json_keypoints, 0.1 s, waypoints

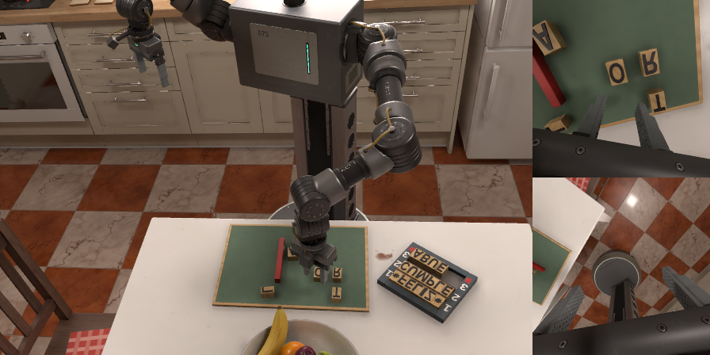R 371 -300 1191, 0 0 -100, -34 -94 0, 110. L 572 287 820, -1 0 -100, 13 99 0, 41. Camera 1389 721 1999, -62 -42 -66, -48 87 -10
{"right": {"points": [370.8, -300.4, 1311.3, 393.0, -239.4, 1191.2, 348.4, -361.5, 1191.3]}, "left": {"points": [573.0, 286.4, 939.8, 576.1, 317.0, 819.8, 567.9, 256.7, 819.7]}}

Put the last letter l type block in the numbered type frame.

{"right": {"points": [370.9, -300.8, 1311.1, 393.0, -239.7, 1191.1, 348.4, -361.8, 1191.1]}, "left": {"points": [633.3, 190.4, 931.1, 620.3, 218.0, 811.2, 646.5, 163.1, 811.1]}}
